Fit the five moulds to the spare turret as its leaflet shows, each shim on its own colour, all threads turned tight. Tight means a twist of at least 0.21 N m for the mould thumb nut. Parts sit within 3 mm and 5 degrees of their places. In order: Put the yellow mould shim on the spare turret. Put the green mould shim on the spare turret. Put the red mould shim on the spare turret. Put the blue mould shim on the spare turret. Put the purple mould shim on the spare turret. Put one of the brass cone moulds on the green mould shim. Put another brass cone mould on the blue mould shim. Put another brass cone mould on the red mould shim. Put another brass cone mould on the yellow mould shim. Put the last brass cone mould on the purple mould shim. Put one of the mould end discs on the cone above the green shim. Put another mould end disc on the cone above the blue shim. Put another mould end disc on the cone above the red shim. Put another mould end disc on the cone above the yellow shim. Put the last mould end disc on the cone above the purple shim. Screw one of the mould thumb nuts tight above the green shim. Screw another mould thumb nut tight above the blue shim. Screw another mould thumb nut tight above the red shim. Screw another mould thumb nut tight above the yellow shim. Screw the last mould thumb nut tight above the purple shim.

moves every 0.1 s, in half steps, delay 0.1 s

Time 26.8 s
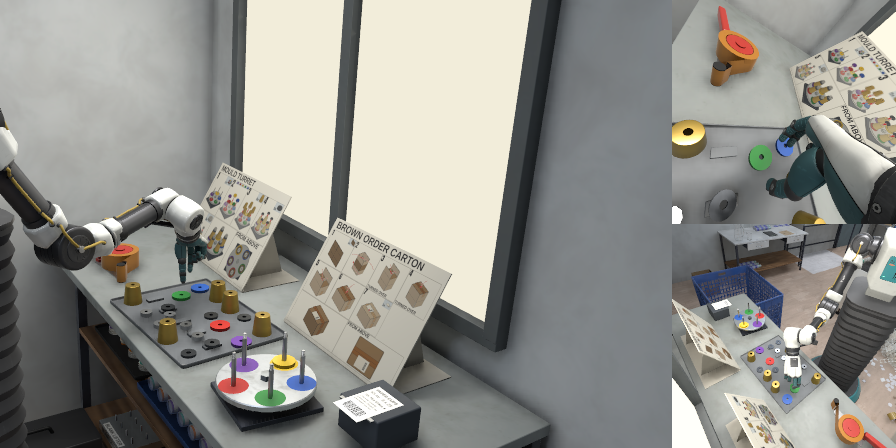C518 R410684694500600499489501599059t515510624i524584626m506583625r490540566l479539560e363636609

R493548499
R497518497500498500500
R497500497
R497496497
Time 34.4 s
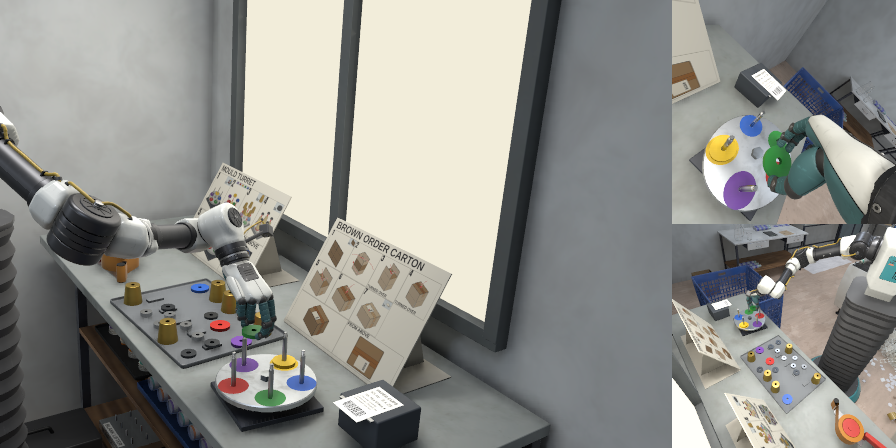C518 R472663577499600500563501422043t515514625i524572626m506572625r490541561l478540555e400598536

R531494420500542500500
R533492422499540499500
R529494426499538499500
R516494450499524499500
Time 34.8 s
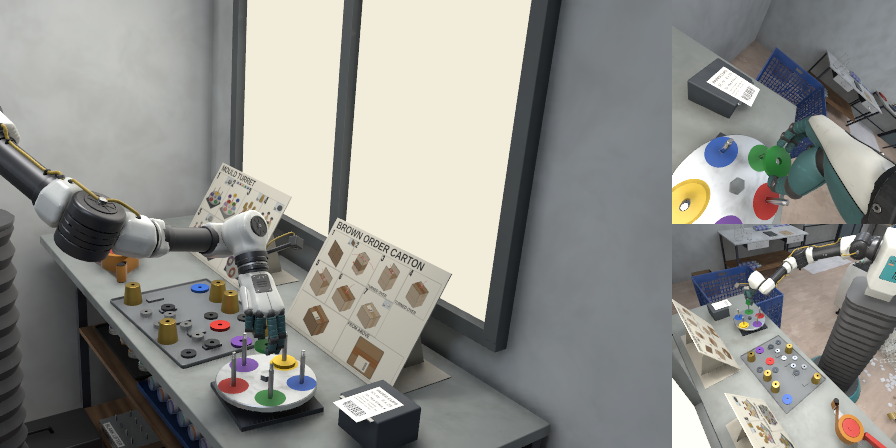C518 R479663564499600500542500409043t515514625i524572626m506572625r490541561l478540555e401599538

hold
hold
hold
hold
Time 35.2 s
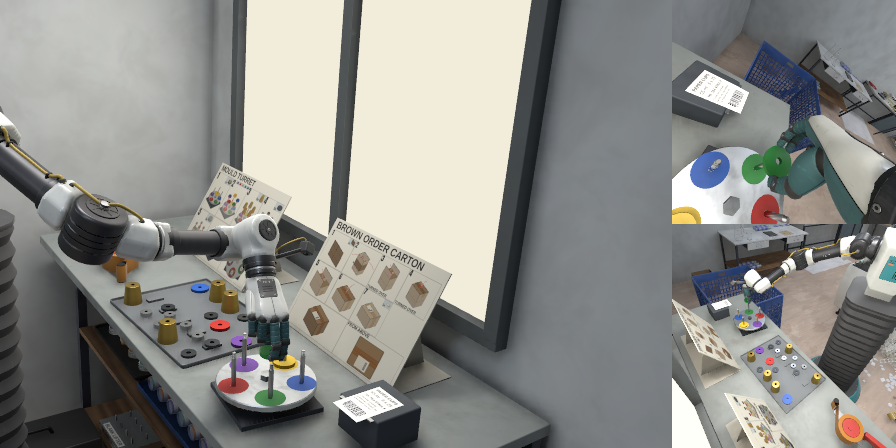C518 R481663560499600500535500406043t515514625i524572626m506572625r490541561l478540555e401602541

R492506490
R492516488
R491518489
R493512493501500499500
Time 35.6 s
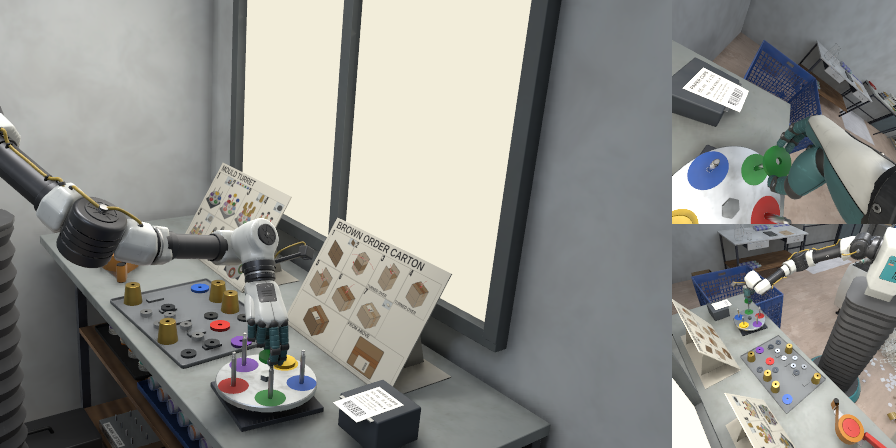C518 R481666559499600500535500406043t515514625i524572626m506572625r490541561l478540555e400603541

R493510496
R493512496
R493518496
R494528495
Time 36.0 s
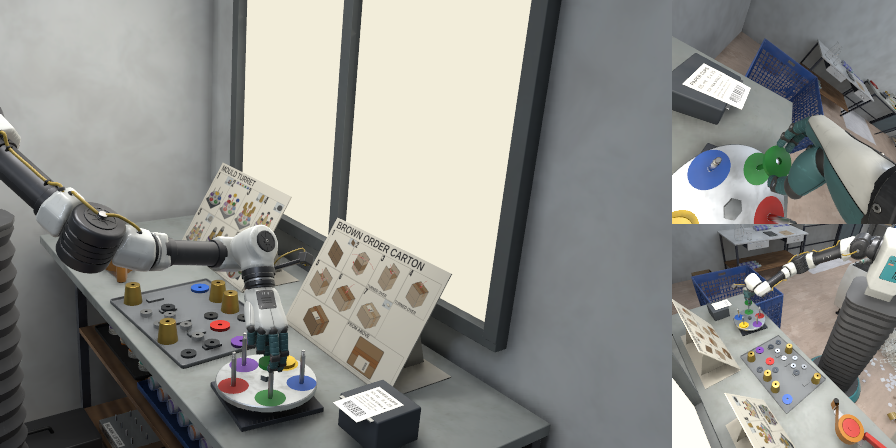C518 R481669559499600500535500406043t515514625i524572626m506572625r490541561l478540555e399606543

R493546496
R493560496
R493560496
R494548497
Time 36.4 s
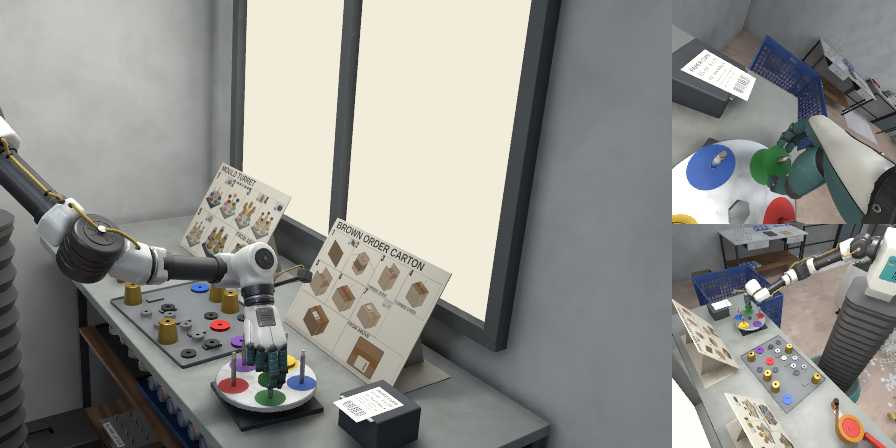C518 R481681559499600500535501406043t515514625i524572626m506572625r490541561l478540555e396616551

R494534497
R493522496
R493508496
R493500496
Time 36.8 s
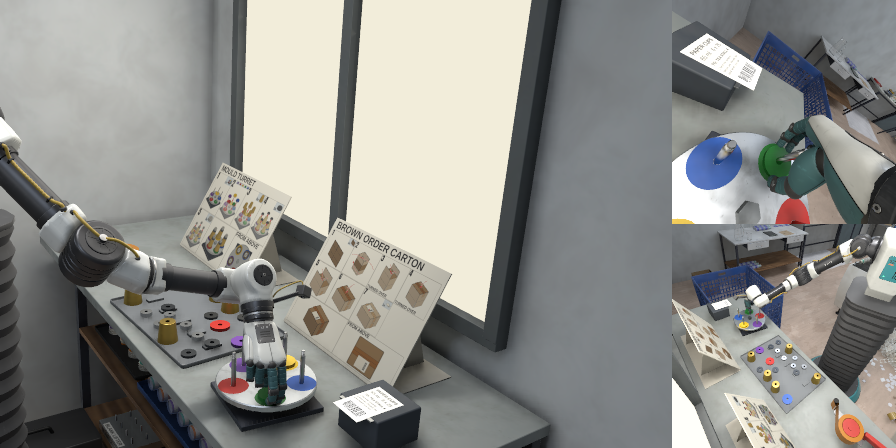C518 R481687559499600500535500406043t515514625i524572626m506572625r490541561l478540555e395619556

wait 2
Rt500503500i500499500m500499500
R494494497t500499500i500499500m500499500
Rt500498500i500502500m500502500
Rt500496500i500505500m500505500
Rt500493500i500512500m500510500r500500501l500500501
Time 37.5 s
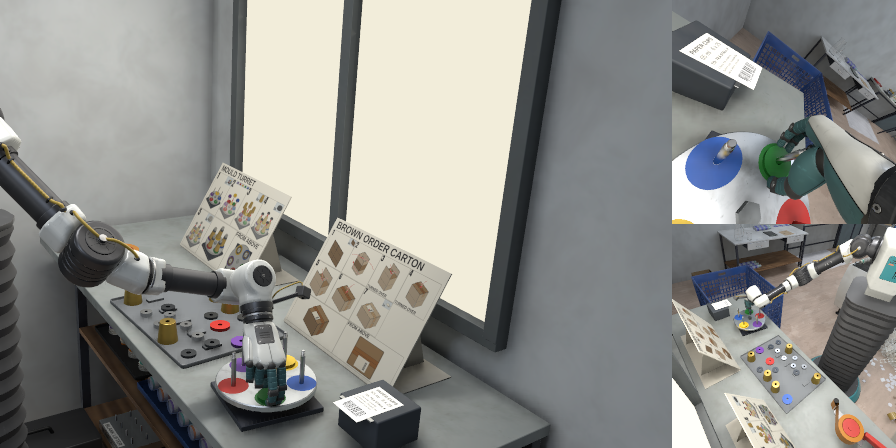C518 R481687559499600500535500406046t515512625i524573626m506573625r490541561l478540555e395619556

Rt500497500r500500502l500500502
Rt500501499i500505499r500500503
Rl500500502
Rt500502500r500500502
